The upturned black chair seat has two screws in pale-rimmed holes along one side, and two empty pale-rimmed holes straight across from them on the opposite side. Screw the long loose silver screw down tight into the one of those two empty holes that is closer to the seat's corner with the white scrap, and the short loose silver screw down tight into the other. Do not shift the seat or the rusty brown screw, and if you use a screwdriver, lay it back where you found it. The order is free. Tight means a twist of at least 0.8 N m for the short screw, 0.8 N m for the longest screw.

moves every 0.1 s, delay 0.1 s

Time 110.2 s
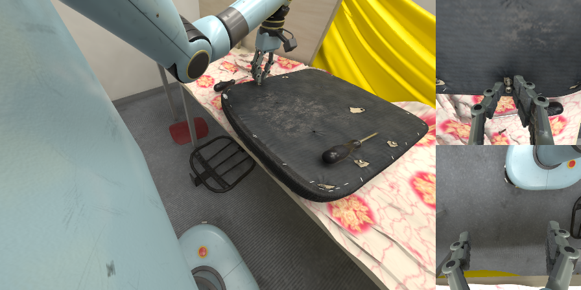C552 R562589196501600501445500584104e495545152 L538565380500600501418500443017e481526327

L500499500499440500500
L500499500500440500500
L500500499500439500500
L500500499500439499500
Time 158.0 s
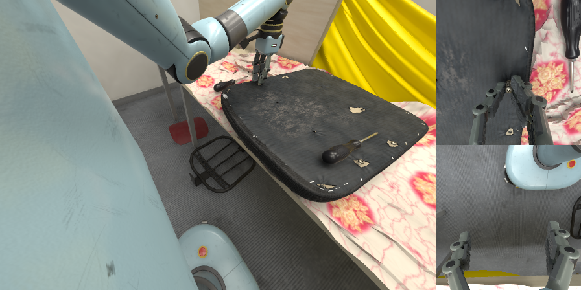C552 R562589196501600501445500584104e495545152 L538567380501600500486500599009e481526327

L500500501500561500500
L500499500500561500500
L500499500501561500500
L500499500501560500500
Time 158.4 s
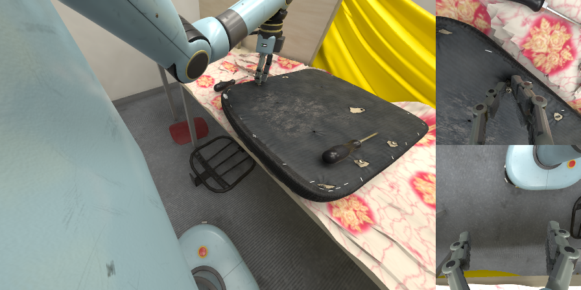C552 R562589196501600501445500584104e495545152 L538567380500600499560501580009e481526327

L500499500501560500500
L500499500501561500500
L500499500500561500500
L500500500500561500500
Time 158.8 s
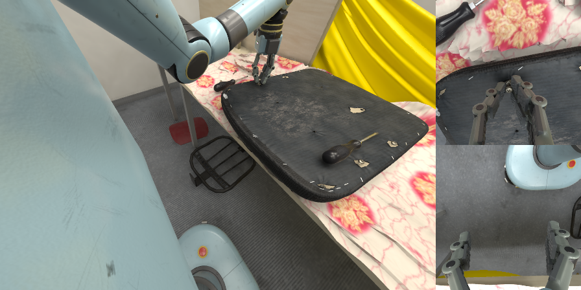C552 R562589196501600501446500584104e495545152 L538567380500600499600500493009e481526327

L500500500501556500500
L500499499501536500500
hold
hold
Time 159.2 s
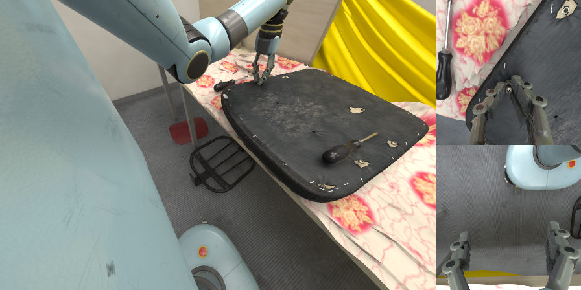C552 R562589196501600501445500584104e495545152 L538567380500600500582500442009e481526327

hold
L500499500499475500508
L500499500499451500500
L500499500500440500500
